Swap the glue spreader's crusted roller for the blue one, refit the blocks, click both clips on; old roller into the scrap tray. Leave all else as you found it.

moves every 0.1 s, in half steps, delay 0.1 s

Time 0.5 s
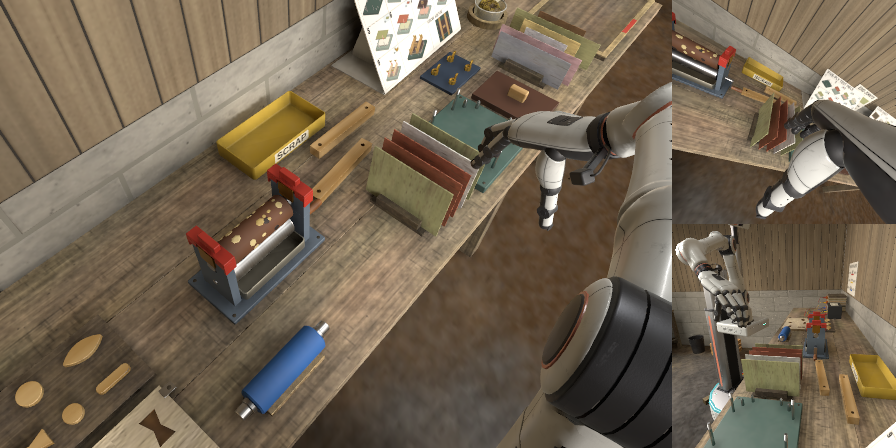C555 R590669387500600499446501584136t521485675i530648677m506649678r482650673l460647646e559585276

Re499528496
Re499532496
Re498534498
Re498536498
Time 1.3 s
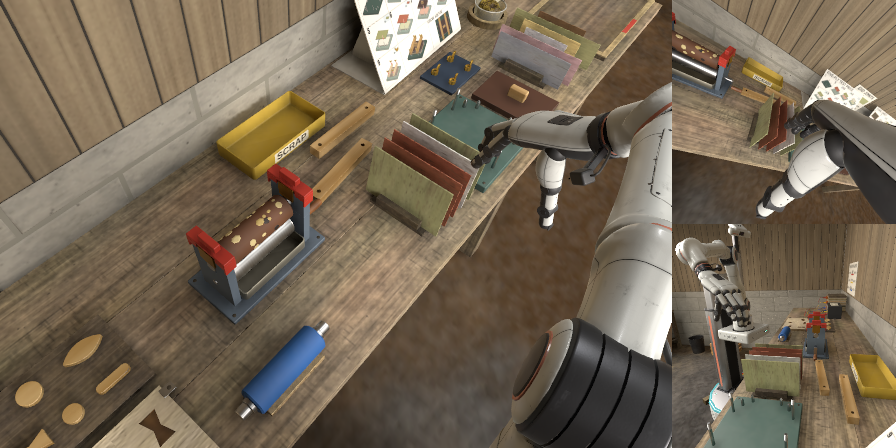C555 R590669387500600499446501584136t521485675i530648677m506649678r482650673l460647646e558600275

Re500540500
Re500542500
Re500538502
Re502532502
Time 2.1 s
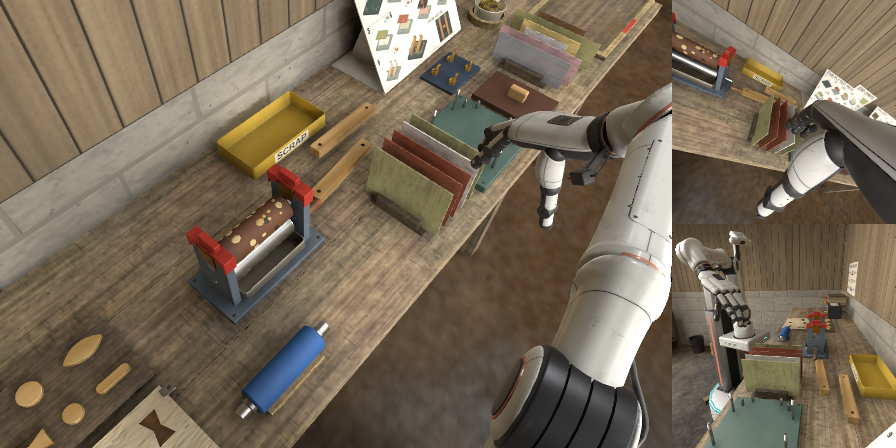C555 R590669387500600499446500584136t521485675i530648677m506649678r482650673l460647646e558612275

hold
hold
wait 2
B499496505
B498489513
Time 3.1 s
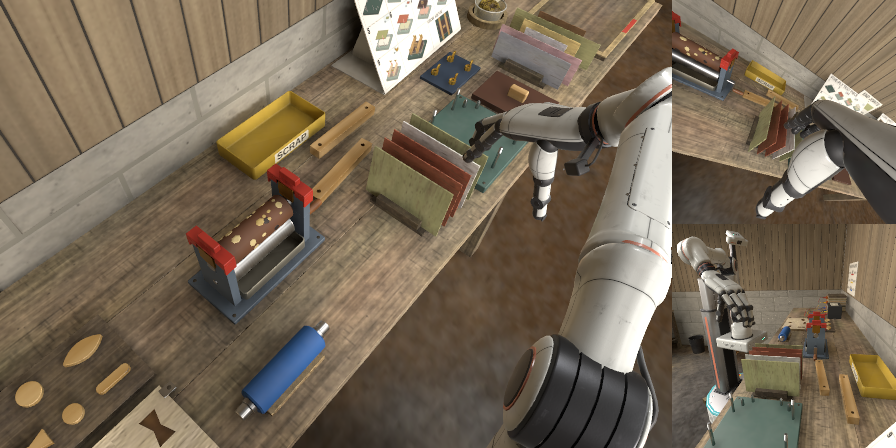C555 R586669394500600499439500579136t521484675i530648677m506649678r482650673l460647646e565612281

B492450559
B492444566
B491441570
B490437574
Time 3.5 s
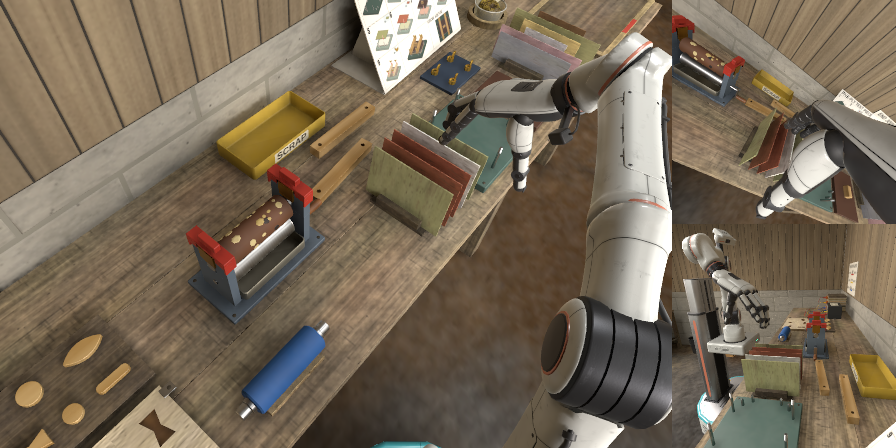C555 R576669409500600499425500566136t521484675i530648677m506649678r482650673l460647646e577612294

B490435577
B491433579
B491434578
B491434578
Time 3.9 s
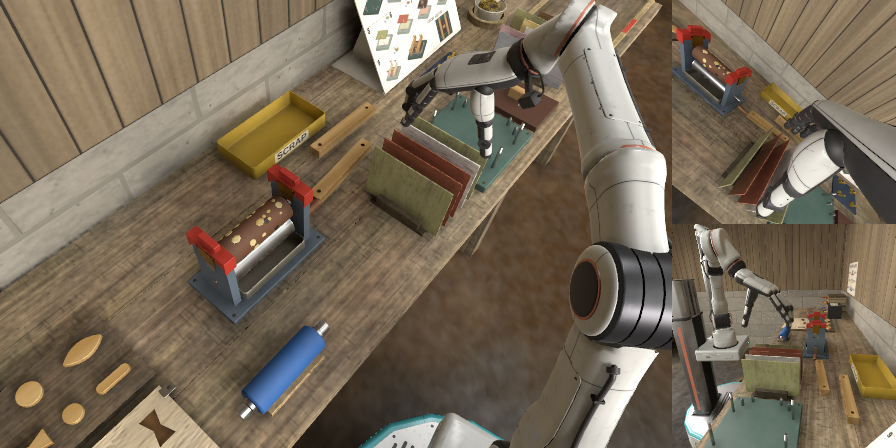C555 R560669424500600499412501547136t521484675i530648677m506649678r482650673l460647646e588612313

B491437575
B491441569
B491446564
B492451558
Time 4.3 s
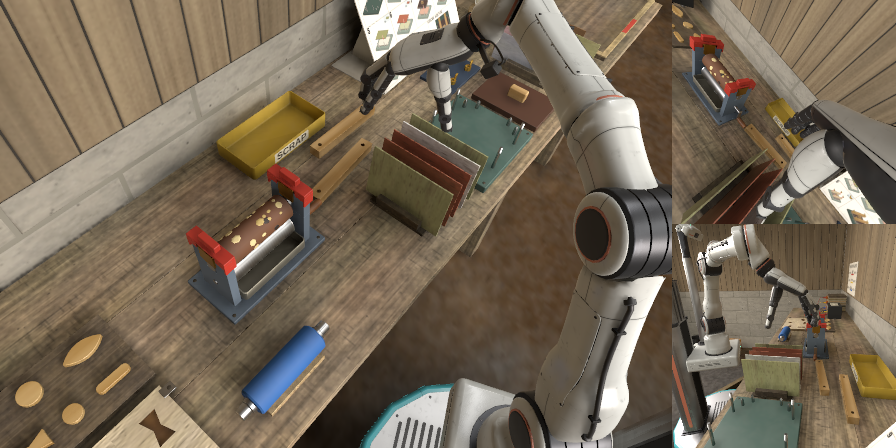C555 R542669434500600499403501526136t521484675i530648677m506649678r482650673l460647646e594612331

B493458550
B494466541
B495474532
B496482522
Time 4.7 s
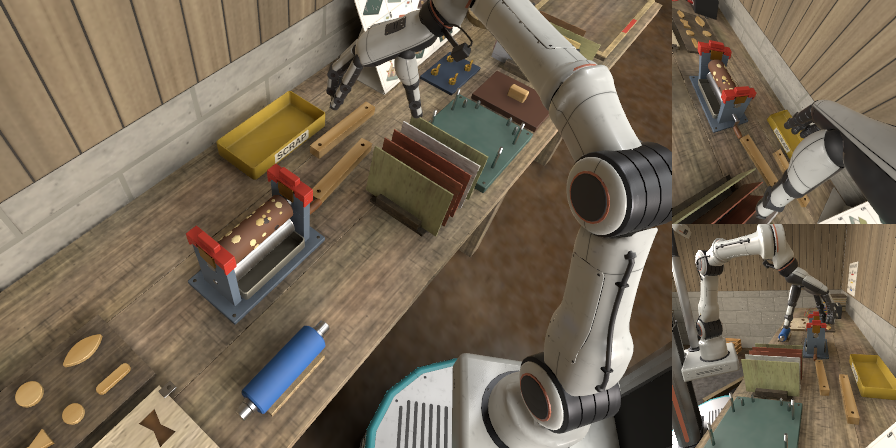C555 R529669439501600499401501512136t521484675i530648677m506649678r482650673l460647646e595612343

B498490511
hold
hold
hold
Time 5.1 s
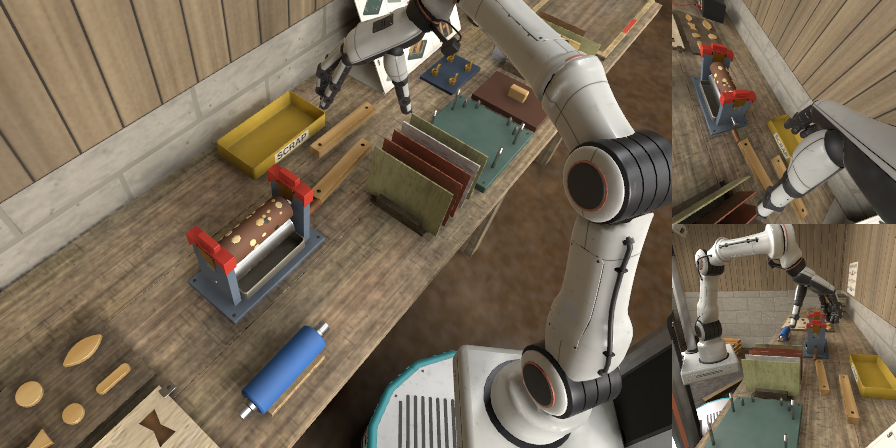C555 R526669440501600499400501509136t521484675i530648677m506649678r482650673l460647646e595612345

hold
hold
Rr500498500
Ri502500500m501500500r500472500l501489505
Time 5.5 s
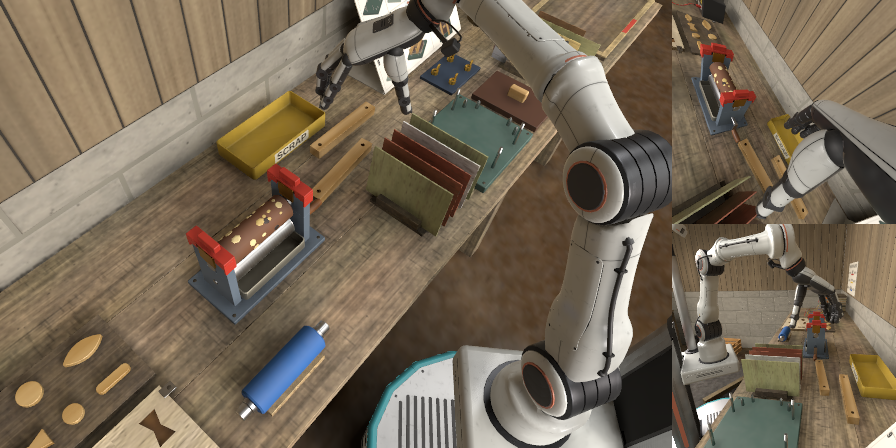C555 R526669440501600499400501509136t521484675i530648677m506649678r482650673l460647646e595612345

Ri503500500m502500500r501427480l505450508
Ri503500500m503500500r503415438l510416479
Rr503448428l509427439
Rr502485455l508470440
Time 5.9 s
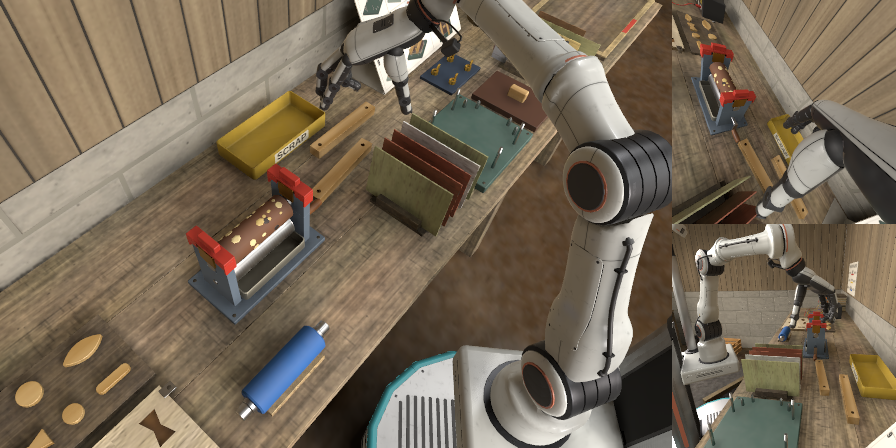C555 R526669440501600499400501509136t521484675i533648677m508649678r485560627l466568638e595612345

Rl500499467
Rr501500497l499503490
R499494496t500502501i500494501m500497500r500501494l500500494
R486478482500506500500t500508501i500489501m500492500
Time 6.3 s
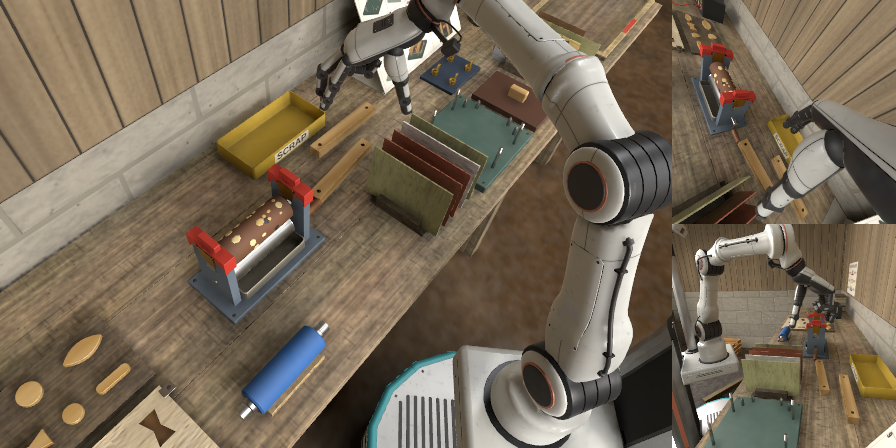C555 R526669440501600499400501509136t521484675i533648677m509649678r486556598l470557588e595612345

R468462466500516500500t500513501i500494500m500488500
R449462445502524500500t500506501i500496500m500490500
R433472429502532500500i500497500m500495500
R424486419502536500500m500498500
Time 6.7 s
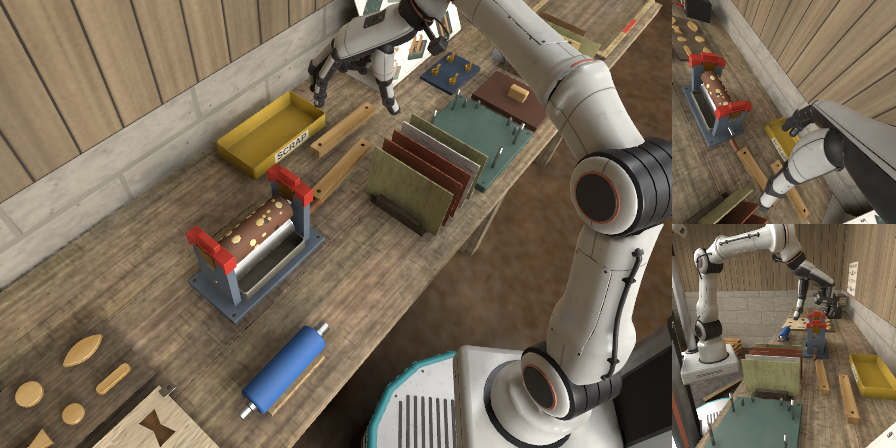C555 R518663431501600499403501523122t522494677i533638678m509636678r486557594l470556585e596609334

R424496421502536502500
R424504421502536502500t500501499
R426510422502534502500t500504500
R429520426502532502500t500501500
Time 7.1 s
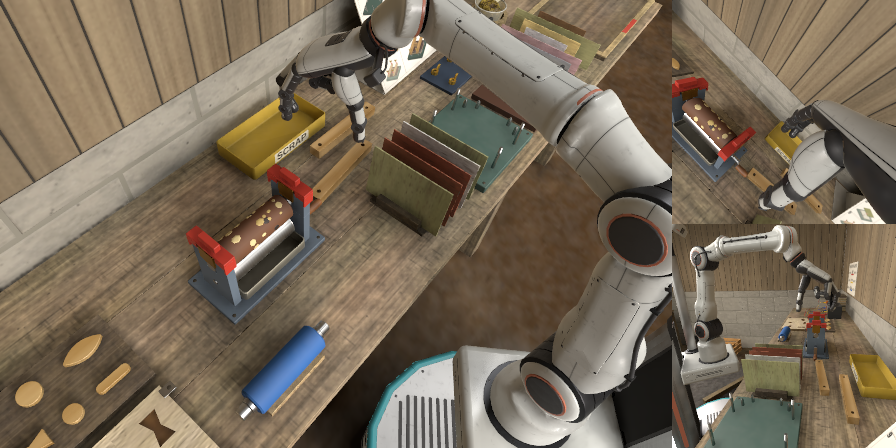C555 R501663414501600499413501550120t522495677i533635678m509635678r486557594l470556585e598606322

R440530438502528502500t500504501i500497500m500497500r500501498l501500499
R459534458500518502500t500501500i501500500m501500500r500501500l501500500
R479530477500510502500t500503500i500499500m500499500r500500499
R493518491t500506500i500497500m500497500r500500497l500500497
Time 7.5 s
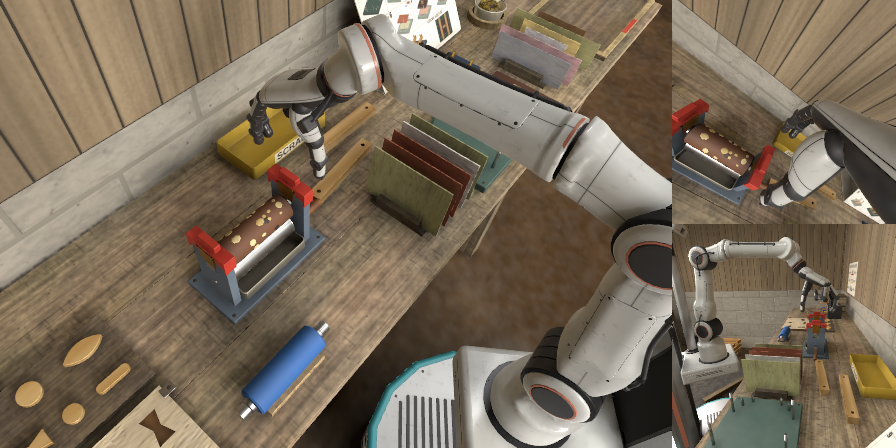C555 R489669403500600500424500565115t522498677i534634678m509634678r486557593l470556584e598606320

Rt499500500i500501500m500501500r500500501l500499500
R502498500i500502500r500500501
Rt500497499r500500502l500500502
hold
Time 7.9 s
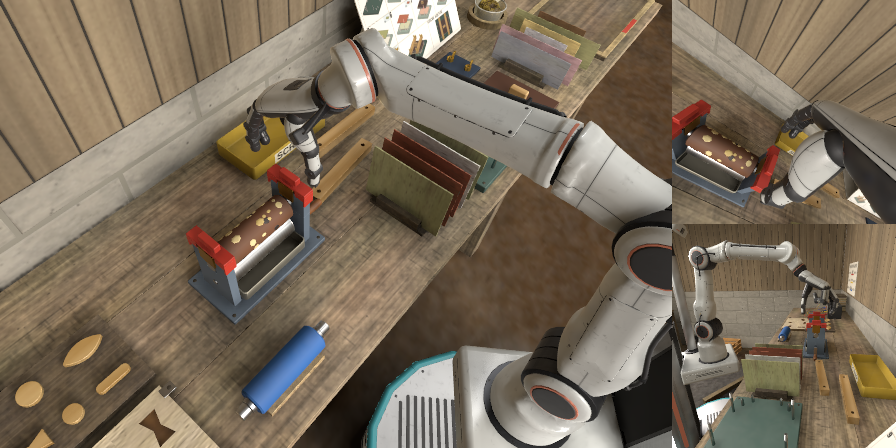C555 R489671402500600500424500565115t521499677i534635678m509635678r486557593l470555584e598606319

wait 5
R502498498
hold
hold
hold
R504518501498500498500
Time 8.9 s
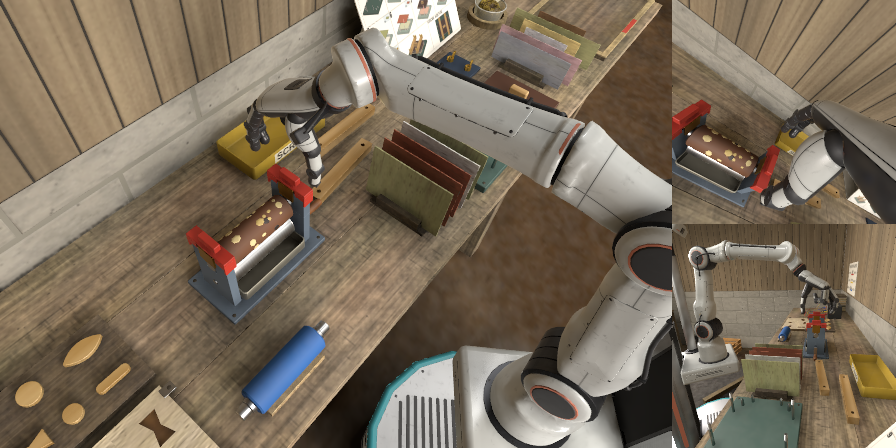C555 R489671402500600500424500565116t521498676i534635678m509635678r486557594l470556585e599606319

R506538503498498498500t500503500i500498500m500497500
R506552503498498498500t500505501i500499500m500498500r500500499l501500499
R506556501t500509501i500496500m500496500r500501497l501500497
R502552500t499500500i500498500m500499500r499500500l501500500
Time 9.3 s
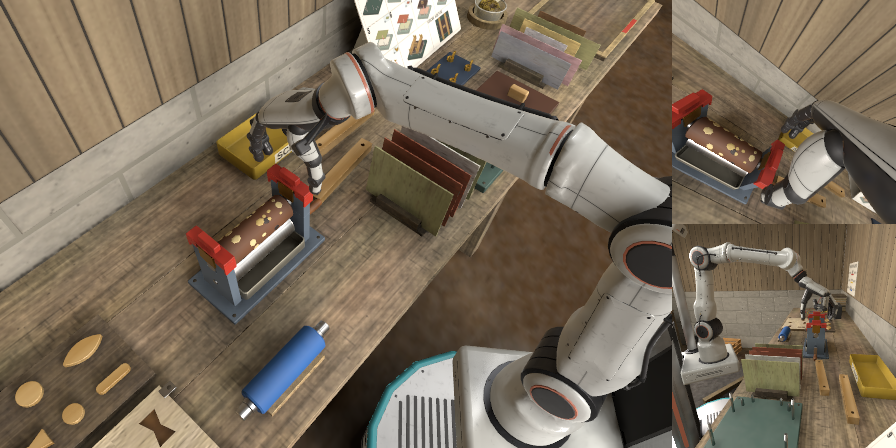C555 R490681402501600499423502564108t522504677i533633678m509632678r486557593l470556583e598606320

R502538500t500500499i500498500m500498500r500500501l500500501
R502522500t500502500i500495500m500495500
R502512498t500505500
R500504498t500505500i500495500m500495500
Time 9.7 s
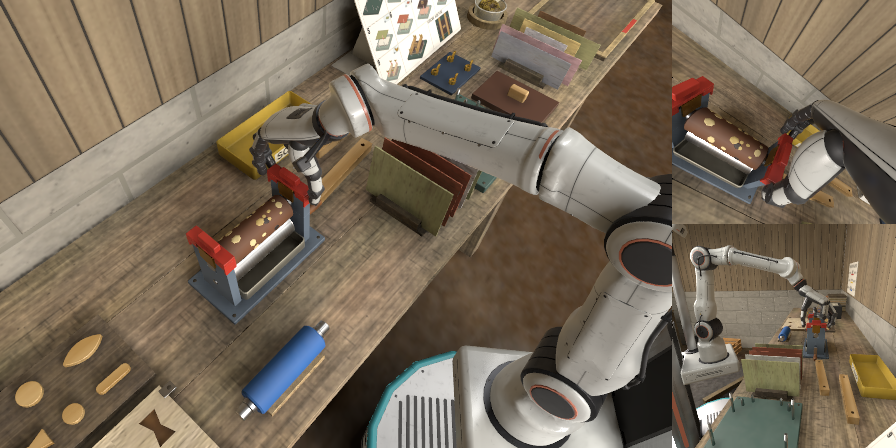C555 R490688402501600499423502564100t521506677i533627678m509627678r486557594l470556584e597606321

Rt500504500i500495500m500495500
Rt500499500i500495500m500495500
Rt500506500i500498500m500498500
Rt501518500i500493500m500493499r500500496l500500497
Rt501529498i499488500m500488498l501501496
Rt502530498i499486500m500486498r500500496
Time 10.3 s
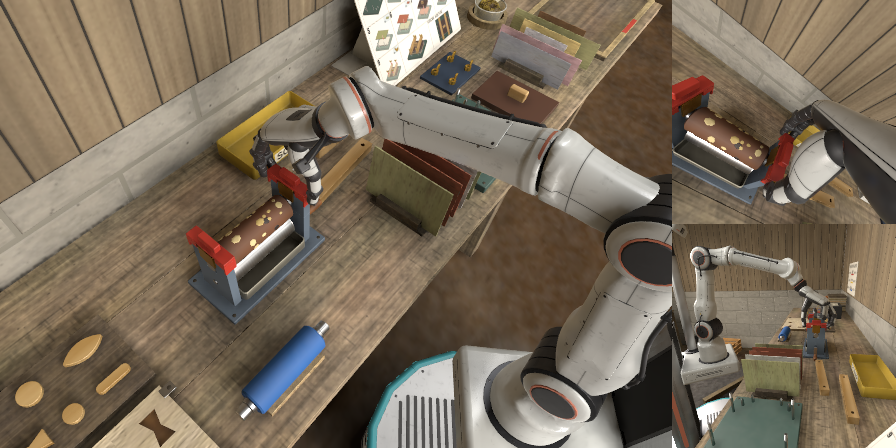C555 R490688402501600499424502564094t521509677i534625678m509625678r486557591l469556582e597606321

Rt502531497i499484500m500484498r500500496l501501496
Rr500500496
Rr500501496l501501497
Rr500501496l500501497
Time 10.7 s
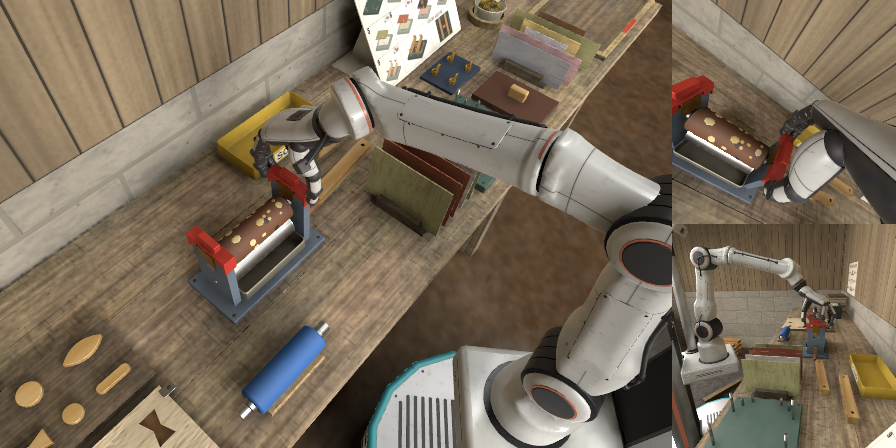C555 R490688402501600499424502564093t521510677i534624678m509624678r486557586l470557578e597606321

hold
Rr499501496l500501497
hold
hold
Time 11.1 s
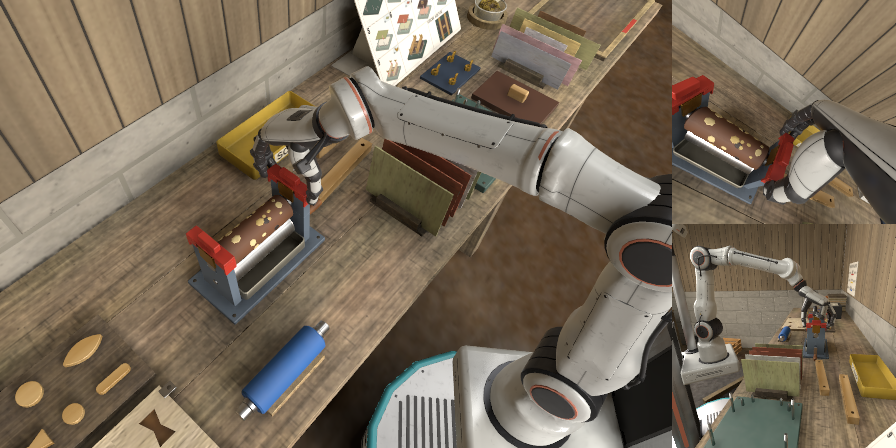C555 R490688402501600499424502564093t521510677i534624678m509624678r486558582l469559574e597606321

R500470498m499485498r500502498l500501499
R504444499
R525436493
R552454487
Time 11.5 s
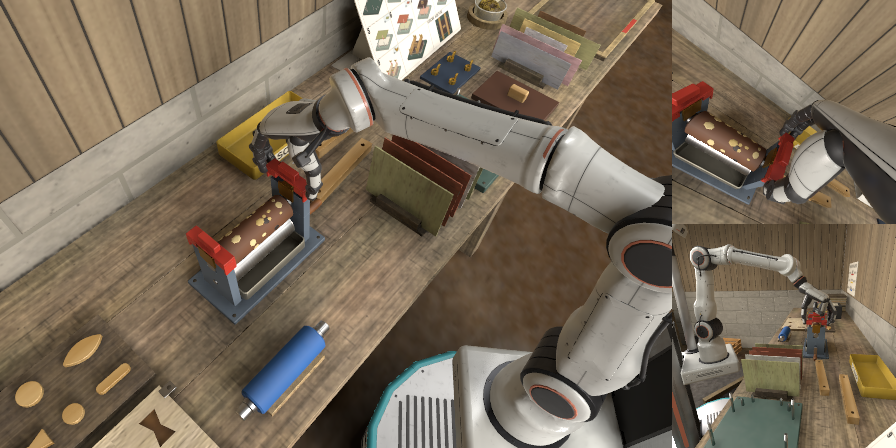C555 R490680402501600499424501564092t522510677i533623678m509625678r486560580l469560573e599606319

R577476482
R596500478
R598530477
R587554479
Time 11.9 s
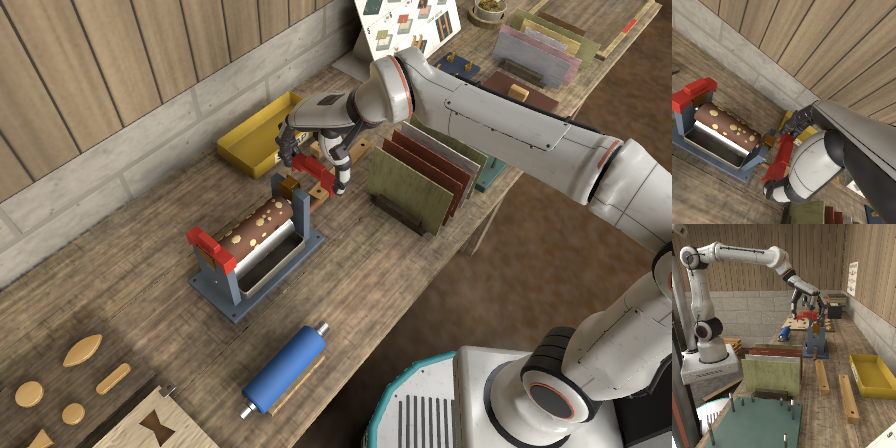C555 R508677398500600499424500564093t522510677i534623678m509624678r486560579l469560573e612606307

R571578483
R556590487
R543600492
R531602494
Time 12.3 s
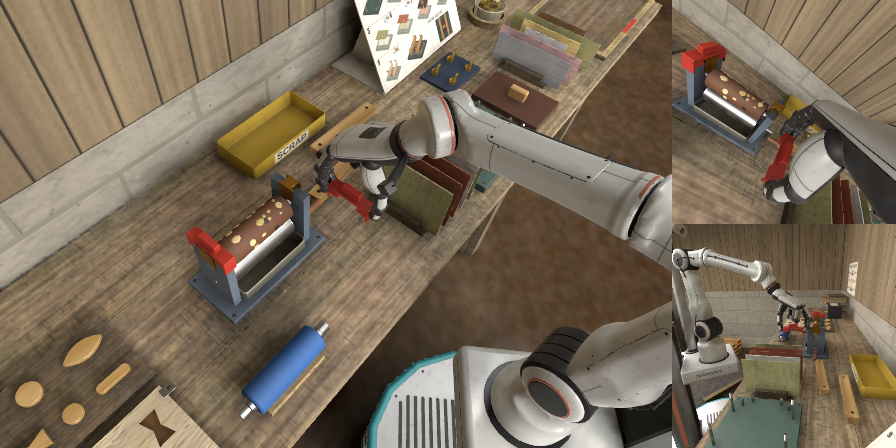C555 R522695395500600499423501564093t522510677i534624678m509624678r486560579l469560573e616607301

R521598495
R513594496
R506572499
R502546500
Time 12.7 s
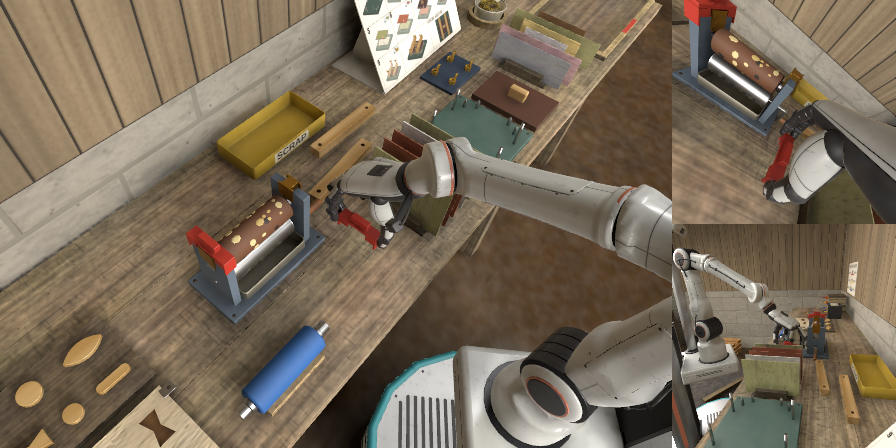C555 R526714394501600498423502564093t522510677i534624678m509624678r486560579l469560573e614606304

R502522500
R502506500
hold
hold
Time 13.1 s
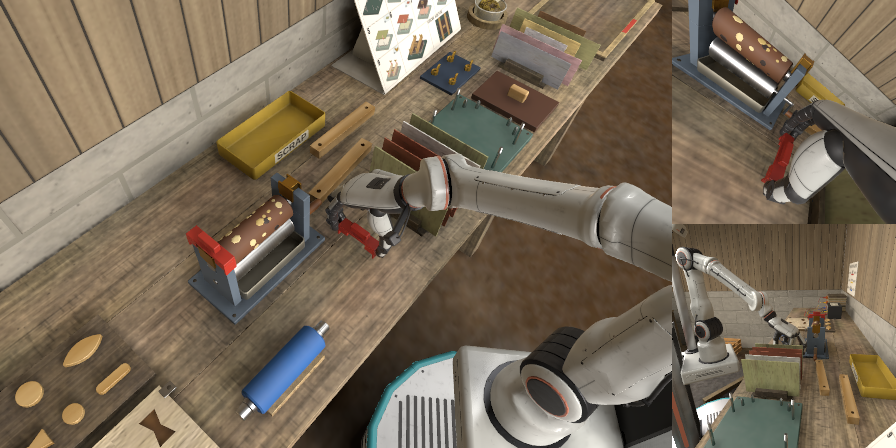C555 R527720394501600499423502564093t522510677i534624678m509624678r486560579l469560573e612606306

hold
hold
R498500500
hold
R500500500
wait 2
R500512500t500531497m500485498r499501500
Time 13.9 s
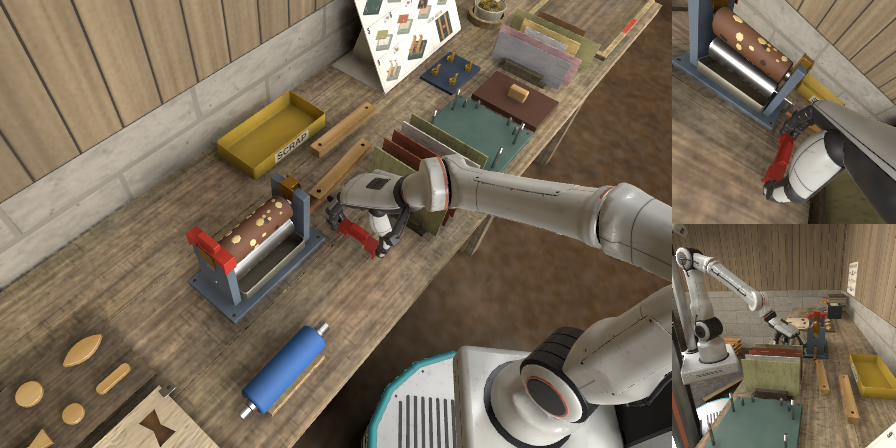C555 R527720394501600499423502564093t522510677i534624678m509624678r486560579l469560573e612606307

R500522498500498498500t500523499i499488500m500488499
R500522498t500508500i500496500m500496500r500500499
R500512500t501500500i500501500m500501500r501500500
Rt501499500i500501500m500501500
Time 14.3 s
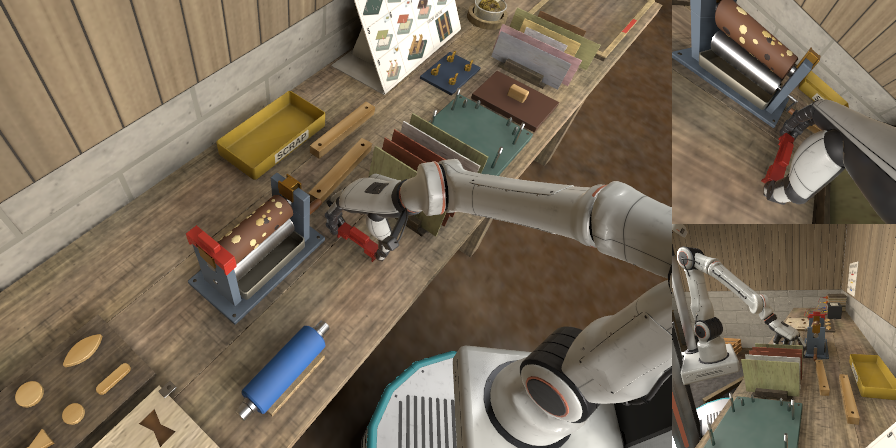C555 R527724394502600499423502564095t521509677i534624678m509625678r486560579l469560573e610606309

Rt500499500i500503500m500502500
Rt500498500i500503500m500502500
Rt500494500i500506500m500505500r499499502l500499502
Rr499498506l499500504
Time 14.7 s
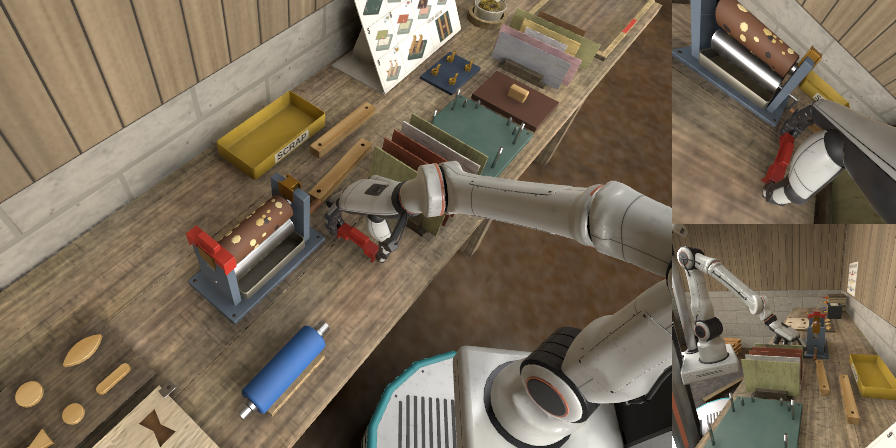C555 R527725394502600499423502564103t521505677i534629678m509629678r486560580l469559573e610606309

Rt500497500i500501500m500502500r500499505l500498505
Ri500499500r500498509l502497508
Rl502497505
Rr500499506l501498504
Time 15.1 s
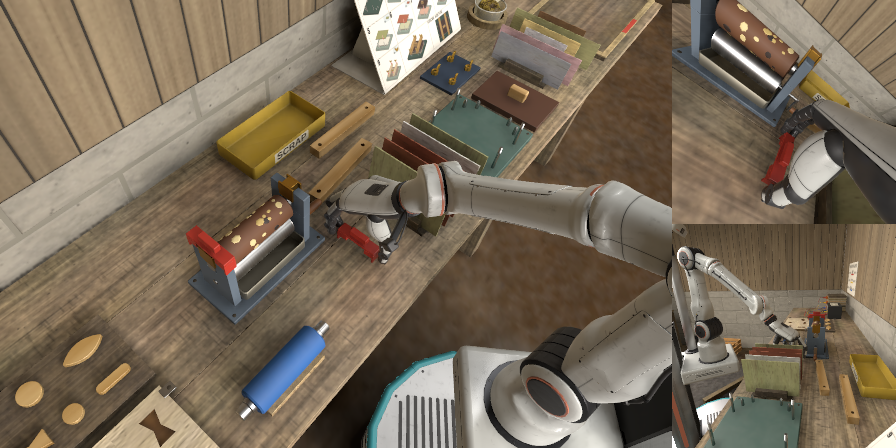C555 R527725394502600499423502564108t521502676i534631678m509631678r486557590l470556582e610606309

Rl500500502
R500494500t500497500i500503500m500503500r500500502l500500502
R500466500t500496500i500505500m500504500
R500432500i500504500m500504500
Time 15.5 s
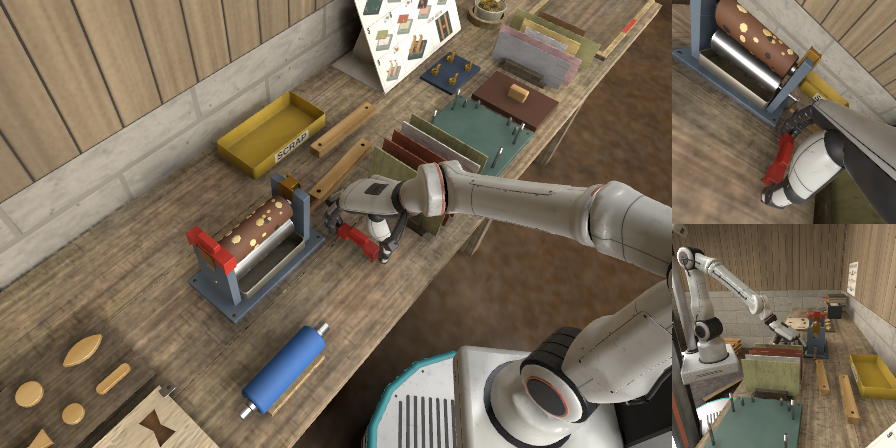C555 R526722394502600499423502564113t521499676i534634678m509633678r486557593l469556584e611606307

R498406498
R493396495
R485392492
R477394489
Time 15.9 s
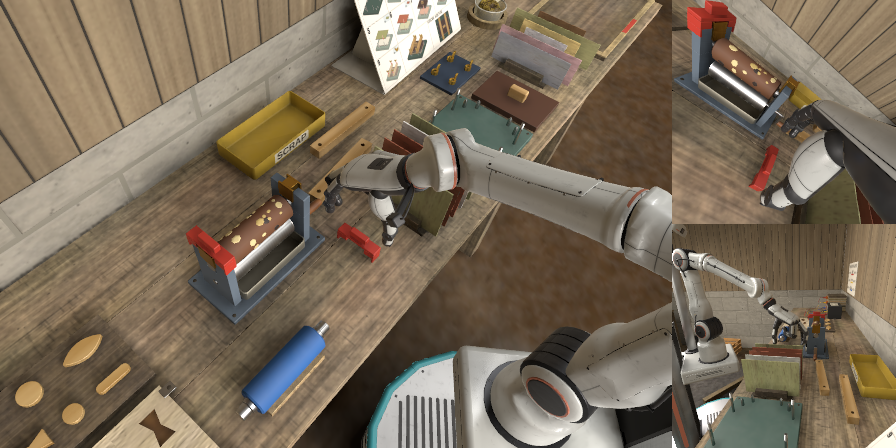C555 R525700393502600499423502564116t521498676i534635678m509635678r486557594l469556584e617607300

R466396483
R456402480498500500500
R443410474
R431420471
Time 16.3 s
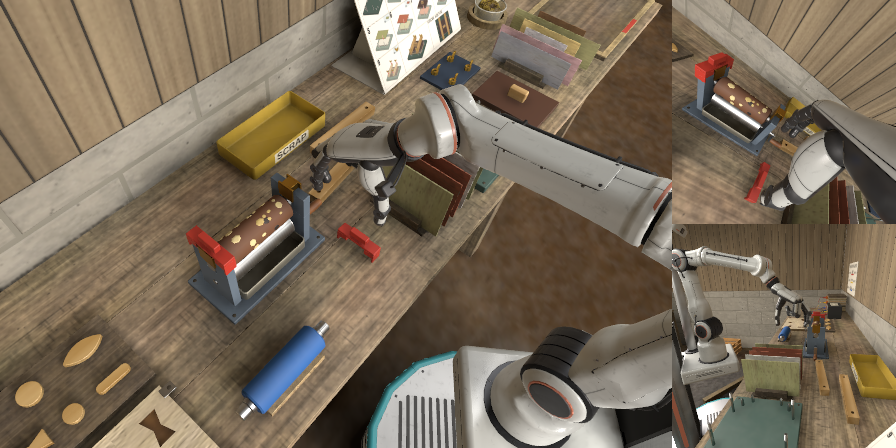C555 R515679389502600499423502564116t521498676i534635678m509635678r486557594l469555584e619607301

R422434466
R416446463
R408460460
R404472459
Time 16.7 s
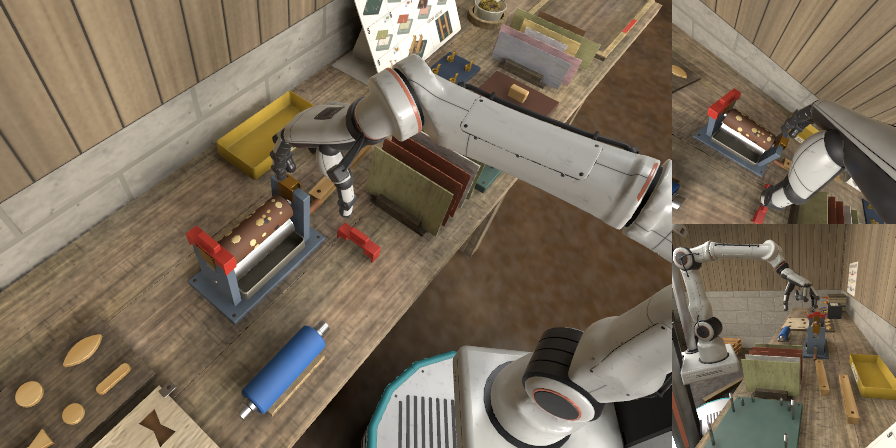C555 R497666381503600499423502564116t521498676i534635678m509635678r486557594l469556584e612606309

R403486459
R401496457499500504500
R401508457
R404516459
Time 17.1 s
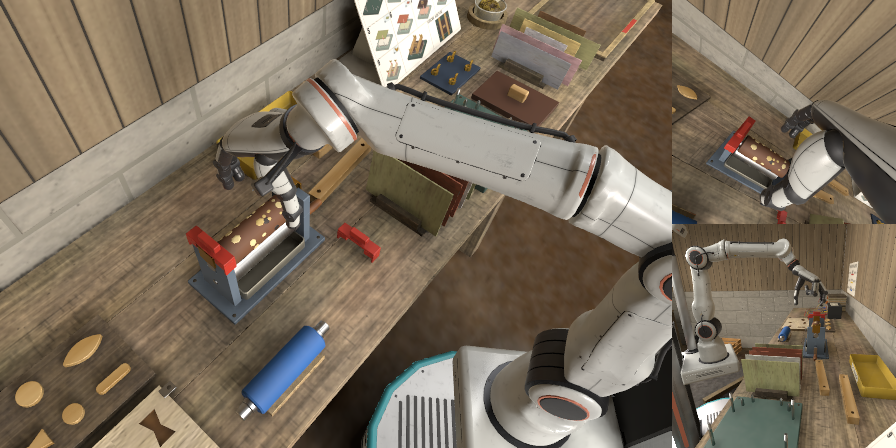C555 R475665371502600499424502564116t521498676i534635678m509635678r486557594l469556584e598606316

R412528462
R426536468
R450536479
R475530489
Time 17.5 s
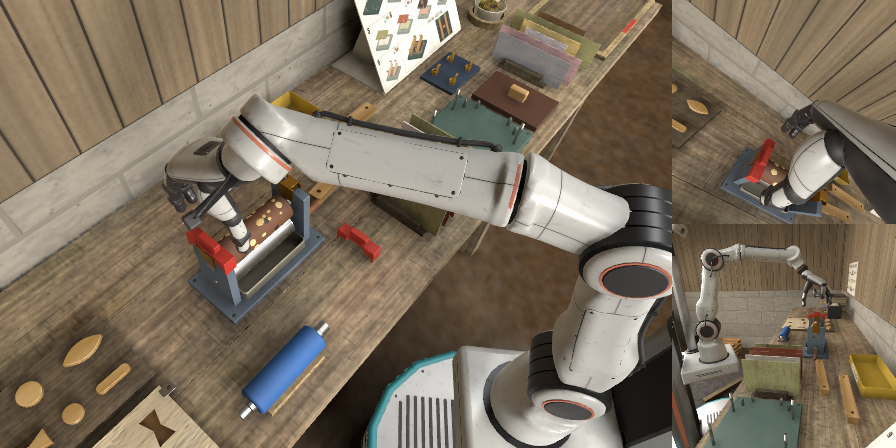C555 R458672364503600499423502564116t521498676i534635678m509635678r486557594l469556584e585608319

R493518495
hold
hold
hold
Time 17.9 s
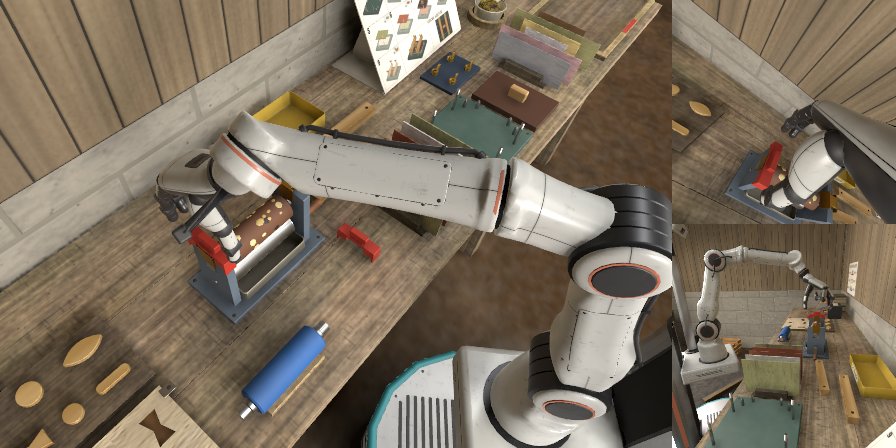C555 R457675364502600499423502564116t521498676i534635678m509635678r486557594l469556584e585608319

hold
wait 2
R504498501
hold
R504496501
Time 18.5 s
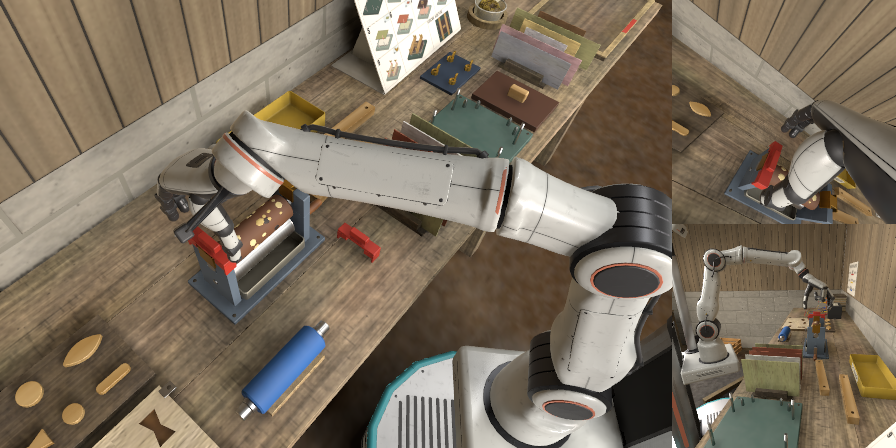C555 R457675364501600499423501564116t521498676i534635678m509635678r486557594l469556584e585608319

hold
R502498500
hold
R502512500t500502500
R502536500498500502500t500507501i500498500m500497500r500500499l501500499
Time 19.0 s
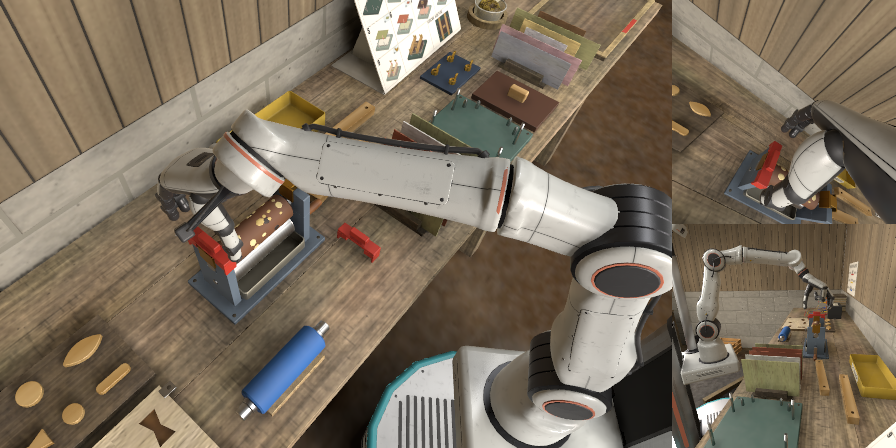C555 R457675364501600499423501564116t521498676i534635678m509635678r486557594l469556584e585608319

R502552500t500502500i500499500m500498500r500500501l501500501
R502550502t500504500i500499500m500498500r499500500l501500500
R502536500t500511501i500495501m500495500r500501497l500501498
R502522500t500503500i500496500r500501500l500500501
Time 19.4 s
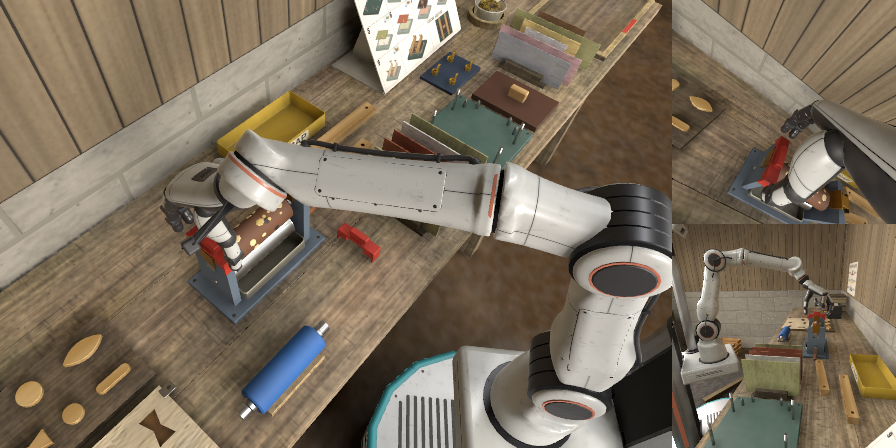C555 R457685364501600498423502564109t521504677i534634678m509633678r486557594l470556584e585608319

R502508500t500502500m500495500r500500501l500500501
Rt500496499i500498499m500495500
Ri500497500m500495500
Ri500496500m500495500
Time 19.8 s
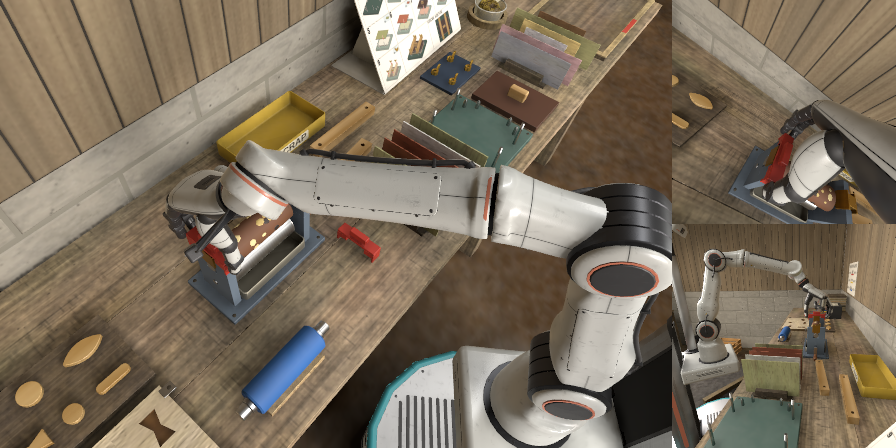C555 R457688364501600498423502564101t521505677i534628678m509626678r486557594l470556584e584608319

R502498498i500495500m501500500
Ri500496500m500501500
Rt500502500i500500499m500499500
Rt500513501i500495500m500493499r500500498l500500498
Rt501524500i499489500m500488498r500500496l501500496
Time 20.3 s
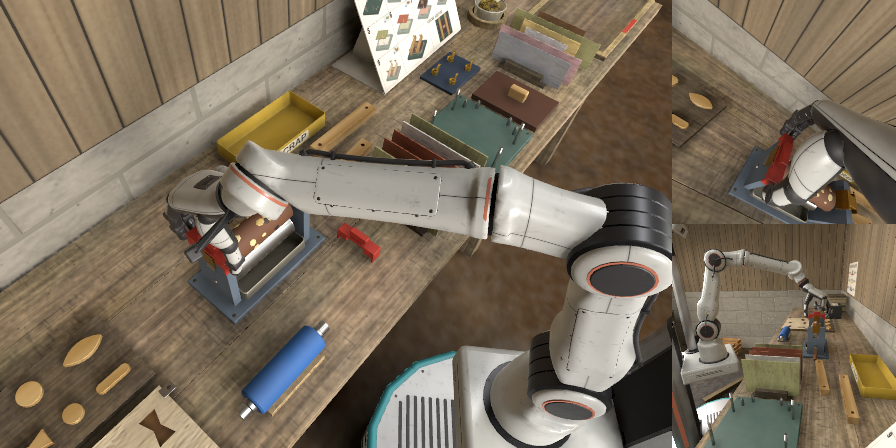C555 R457688364501600498423502564099t521505676i534625678m509625678r486557594l470556584e585608319

Rt501530499i499485501m500485498r500500496l501501496
Rm500485498r500500496l501501496
R502482500t502529498i499485500m500483498r500500496l501501497
R502452500r500501496l501501497
